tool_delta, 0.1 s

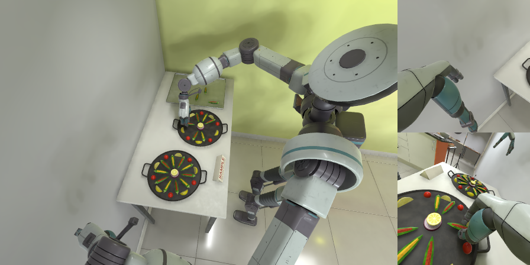R -47 1020 784, 12 99 -5, -23 -2 -97, 3, tips 21 41 154, 24 75 155, 9 54 87. L -302 775 70, 0 100 0, 93 0 -37, 119, tips 21 13 152, 30 -130 154, 6 -130 154. Base. Camera 1925, 3 82 57, 100 -3 0

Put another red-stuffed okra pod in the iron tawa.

R498500513500500500497t502505499i500495499m500500500 L500500499 B500500500
